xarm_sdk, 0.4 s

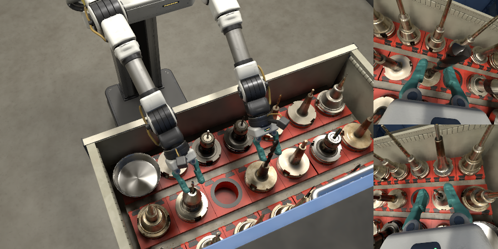R 769 -98 188, 73 14 -67, 18 -98 0, 32. L 769 144 176, 74 1 -67, 2 -100 0, 32. Camera 1108 -263 1117, -47 21 -86, 39 92 0
right.set_servo_cartesian([769.0, -97.7, 187.7, -179.9, -47.9, 10.5])
right.set_gripper_position(378)
left.set_servo_cartesian([768.6, 143.6, 176.5, 179.9, -48.0, 1.2])
left.set_gripper_position(378)

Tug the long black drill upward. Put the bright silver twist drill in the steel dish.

right.set_servo_cartesian([766.9, -98.1, 188.4, -180.0, -47.9, 10.5])
left.set_servo_cartesian([767.2, 144.1, 177.6, 179.9, -48.0, 1.2])
